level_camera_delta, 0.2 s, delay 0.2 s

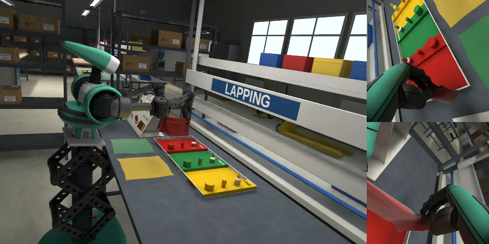R 71 466 1756, 21 97 9, -26 -3 96, 0, tips 15 41 123, 24 53 125, 6 52 124, -10 43 56, -22 42 51. L -94 466 1684, 2 95 32, -58 -25 77, 0, tips 18 -53 119, 24 -65 125, 5 -59 123, -10 -43 56, -22 -41 51. Base. Camera 1491, 3 27 96, 99 -11 0

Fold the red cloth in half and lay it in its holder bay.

R515505510501503497500t502513495i498493497m500494497r500500500l500500500 L515504512504499499500t501485492i498517494m501507496r500500500l500500500 B500500500
